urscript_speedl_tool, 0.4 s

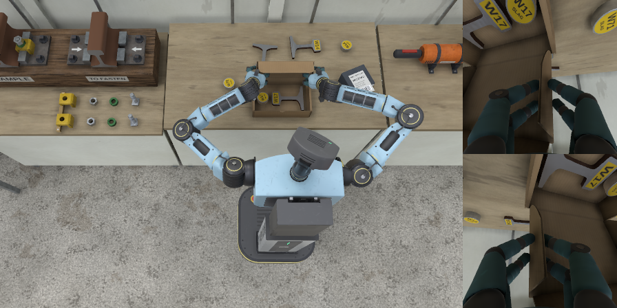R 324 1610 880, -23 67 71, -95 -2 -30, 4, tips 19 -14 129, 19 5 126, -19 2 125, -19 -23 131. L 103 1609 882, 24 67 71, -95 1 32, 9, tips 19 19 130, 19 -6 127, -19 -7 127, -19 28 133. Base. Camera 1789, -1 95 30, 100 1 0

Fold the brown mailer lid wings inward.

speedl(in_tool([0.025, -0.070, -0.030, -0.16, -0.01, -0.16]), a=5) # right
rq_move(243) # right
set_thumb([-0.004, 0.000, 0.000]) # right
set_index([0.000, -0.007, -0.005]) # right
set_middle([0.000, -0.016, -0.010]) # right
set_ring([0.000, -0.045, 0.012]) # right
speedl(in_tool([0.027, 0.075, -0.029, 0.18, 0.00, 0.14]), a=5) # left
rq_move(184) # left
set_thumb([0.000, 0.026, 0.000]) # left
set_index([0.000, -0.038, 0.004]) # left
set_middle([0.000, -0.037, 0.004]) # left
set_ring([0.000, 0.021, -0.003]) # left
set_base([0.000, 0.000, 0.000])
